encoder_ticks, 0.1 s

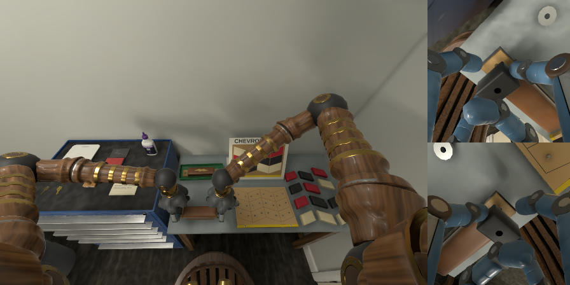R joints 24 90 -128 131 63 -62 -64, 395 -53 104, 0 0 -100, -100 4 0, 47, tips 0 -32 178, 43 0 178, 0 35 180, 25 0 114. L joints 50 79 -123 135 58 -76 -89, 405 156 105, -1 -1 -100, 100 -2 -1, 48, tips 0 32 178, 43 0 179, -1 -36 180, 26 0 113. Torso joints 443. Base. Camera 117 -3 888, 68 -4 -73, -6 -100 0
2320,3077,589,3543,2761,1340,1323,47,0,-32,178,43,0,178,0,35,180,25,0,114,2622,2943,644,3586,2705,1188,1035,48,0,32,178,43,0,179,-1,-36,180,26,0,113,443,0,0,2048

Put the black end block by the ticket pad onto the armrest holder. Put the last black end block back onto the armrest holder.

2320,3073,586,3539,2757,1341,1324,32,0,-22,173,42,0,178,0,20,174,26,0,113,2623,2940,640,3582,2701,1190,1034,33,0,28,177,42,0,178,0,-30,178,26,0,113,443,0,0,2048
